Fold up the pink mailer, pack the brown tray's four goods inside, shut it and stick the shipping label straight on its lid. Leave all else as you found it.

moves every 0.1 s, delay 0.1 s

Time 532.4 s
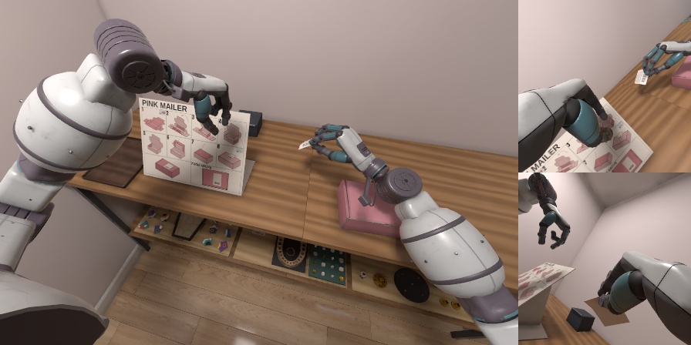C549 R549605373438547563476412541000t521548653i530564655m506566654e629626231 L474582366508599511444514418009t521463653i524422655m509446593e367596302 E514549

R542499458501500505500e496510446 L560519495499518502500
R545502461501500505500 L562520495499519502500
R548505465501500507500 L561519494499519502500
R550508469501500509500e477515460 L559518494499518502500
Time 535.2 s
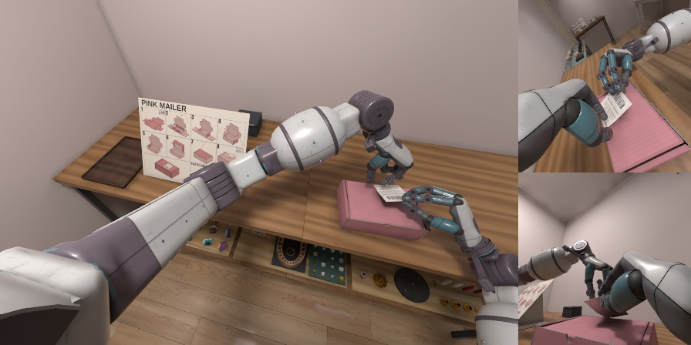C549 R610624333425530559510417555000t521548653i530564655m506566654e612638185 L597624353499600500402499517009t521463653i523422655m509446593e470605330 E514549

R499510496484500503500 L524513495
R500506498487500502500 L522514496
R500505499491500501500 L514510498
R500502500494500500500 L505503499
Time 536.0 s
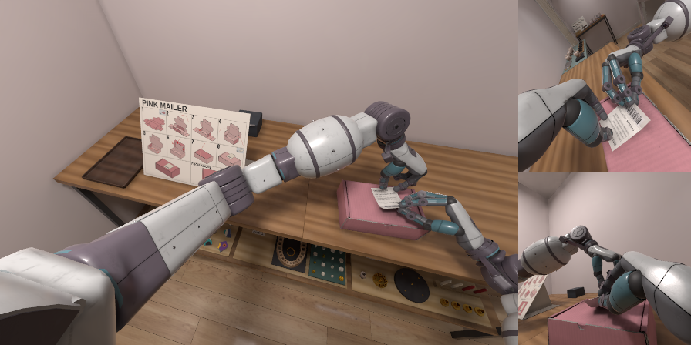C549 R610629331424541550513434574000t521548653i530564655m506566654e627626177 L608630351500600500401500516009t521463653i523422655m509446593e480605328 E514549

L501500501
L500505500
L500510500
L500512500
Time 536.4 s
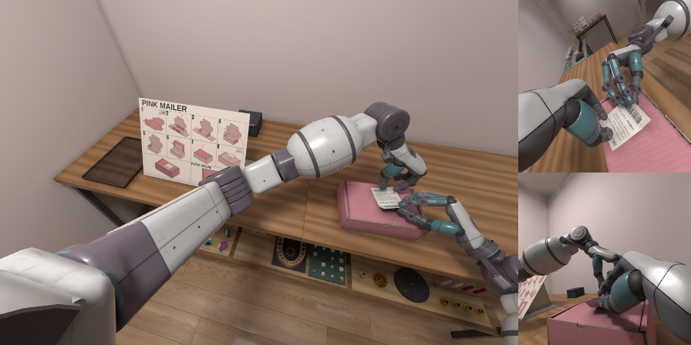C549 R610629331424541550513434574000t521548653i530564655m506566654e626626177 L608631351500600500401500516009t521463653i523422655m509446593e479605327 E514549

L500511500
L500510500
L499509500
hold
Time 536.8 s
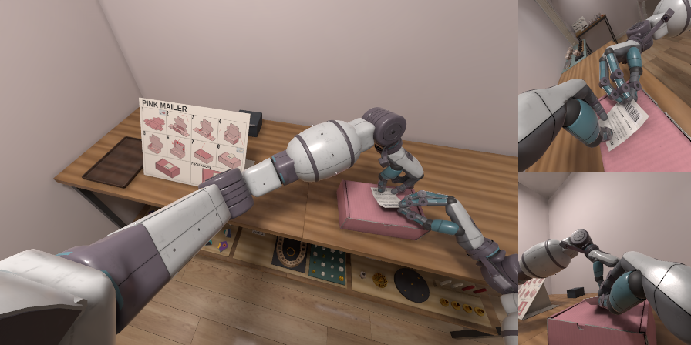C549 R610629332424541550513434574000t521548653i530563654m506567654e627626177 L608634352500600500401500516008t521463653i524423654m509446593e479607327 E514549

hold
R500500500 L499503500i499498501
R500500500500501500500 L499497500i499497501
R498499500500504500500 L499494500
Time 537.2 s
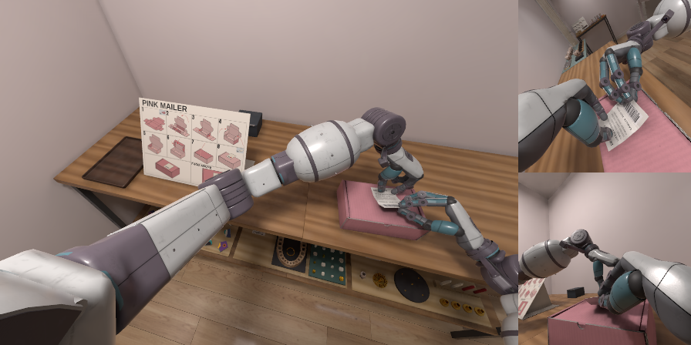C549 R610629331424541550513434574000t521548653i530563654m506567654e626626177 L608634351500600500401500516008t521462653i523422655m509446593e479607326 E514549

R495499498500508500500 L500493500
R494500497500509500500 L500495500i500501500
R495500497500509500500
R497500499500506500500
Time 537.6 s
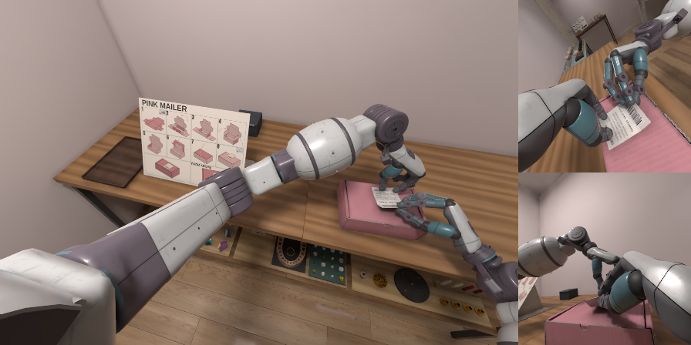C549 R608629331429541558520434572000t521548653i530563654m506567654e623627173 L608631351500600500401500516009t521462653i523421655m509446593e480606327 E514549

hold
hold
L500500500
L500500500
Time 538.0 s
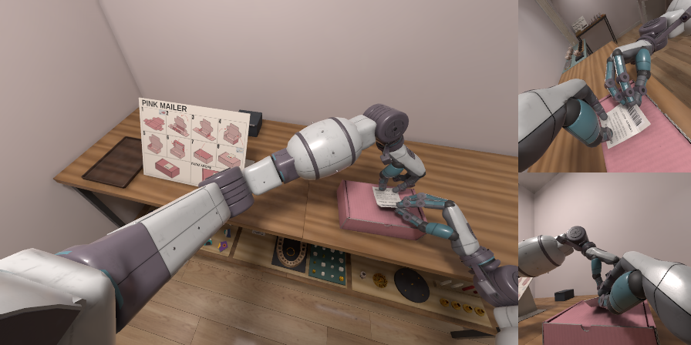C549 R607629331432541560523434571000t521548653i530563654m506567654e621628170 L608632351500600500401500516009t521462653i523422655m509446593e479606327 E514549

L500504500
L500509500
L500512500
L500510500
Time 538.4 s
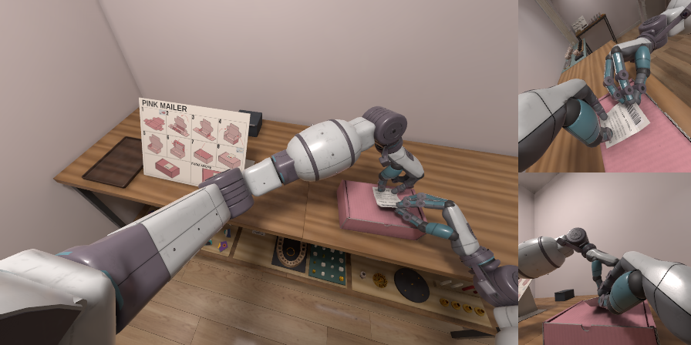C549 R608629331431541560523434571000t521548653i530563654m506567654e621628170 L608634351500600500401500516008t521462653i523422655m509446593e479606327 E514549

L499509500
Li500498500
hold
Li500497501
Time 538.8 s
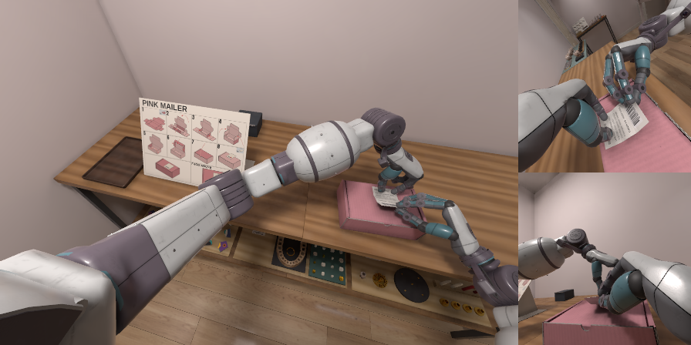C549 R608629331431541560523434571000t521548653i530563654m506567654e621628171 L608634352501600500401501516008t521462653i524423654m509446593e479607326 E514549

Rt503507498i500495498m500498499
R500499501t501502500i500498500m500499500
Rt500499500i500501500m500501500 L499509500i499497501
R500498502e504497500
